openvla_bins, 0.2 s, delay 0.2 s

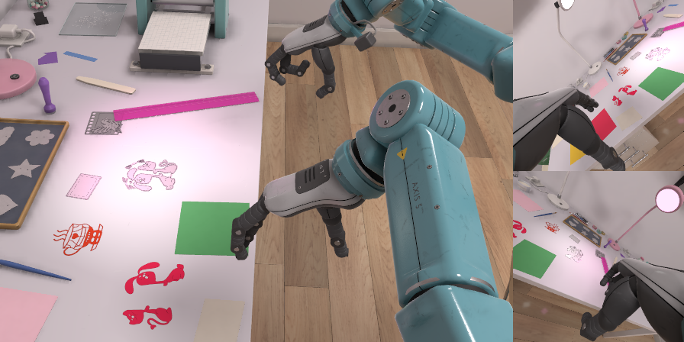R 75 -142 1012, -5 77 64, -94 -24 23, 37, tips 16 10 118, 16 80 111, 6 44 74. L 42 89 696, -3 76 65, 100 5 -1, 96, tips 15 12 123, 21 -106 124, 4 -106 125. Camera 722, 3 -76 -65

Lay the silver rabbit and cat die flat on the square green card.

107 135 132 126 148 147 75 128 131 128 128 126 128 128 128 128 128 128 128 128 128 128 255 128 128 128 128 128 128 128 128 128
